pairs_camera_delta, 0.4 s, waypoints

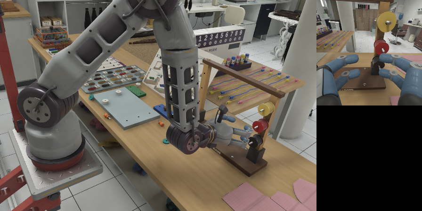R 272 76 854, 80 -4 60, 56 40 -72, 40, tips 18 -28 131, 18 28 131, -18 28 130, -18 -28 131. Base. Camera 648, 8 -86 -51

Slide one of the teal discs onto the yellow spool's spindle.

position x=-55 y=-8 z=+94 rotation rx=-21.7 ry=-6.5 rz=+16.3 thumb thumb_x=+0 thumb_y=+1 thumb_z=+0 index index_x=+0 index_y=+0 index_z=+0 middle middle_x=+0 middle_y=+1 middle_z=+0 ring ring_x=+0 ring_y=-1 ring_z=+0 | base forward=+0 left=+0 turn_left=+0.0
